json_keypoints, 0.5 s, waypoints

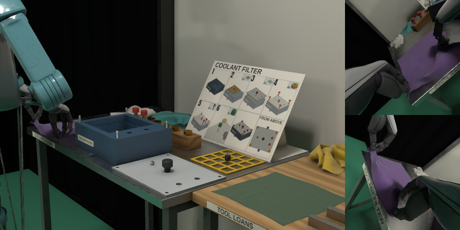R 295 -58 18, 8 5 -100, 87 49 9, 32, tips 14 23 125, 21 70 125, 4 70 125. L 278 141 41, 0 0 -100, -100 1 0, 0, tips 19 -43 123, 22 -56 126, 5 -47 122. Base. Camera -447 -1663 511, 60 76 -24, 79 -62 0
{"right": {"points": [285.5, -64.0, 137.3, 272.4, -70.9, 15.4, 317.4, -45.3, 20.2], "thumb": [14.4, 22.6, 124.8], "index": [20.8, 69.7, 125.1], "middle": [4.4, 69.5, 125.0]}, "left": {"points": [278.0, 141.1, 161.4, 267.8, 140.9, 41.4, 287.8, 140.7, 41.4], "thumb": [19.3, -43.5, 122.9], "index": [21.8, -56.3, 126.1], "middle": [5.4, -47.2, 122.1]}, "base": [0.0, 0.0, 0.000]}

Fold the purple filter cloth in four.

{"right": {"points": [290.9, -61.5, 131.7, 273.2, -70.9, 11.1, 313.5, -47.9, 12.3], "thumb": [15.5, 29.5, 123.3], "index": [20.8, 65.7, 125.1], "middle": [4.4, 67.5, 124.9]}, "left": {"points": [278.3, 141.0, 161.4, 267.9, 140.8, 41.5, 287.9, 140.6, 41.4], "thumb": [19.8, -70.4, 108.7], "index": [19.0, -31.4, 114.1], "middle": [5.2, -43.2, 119.9]}, "base": [0.0, -0.4, 0.000]}
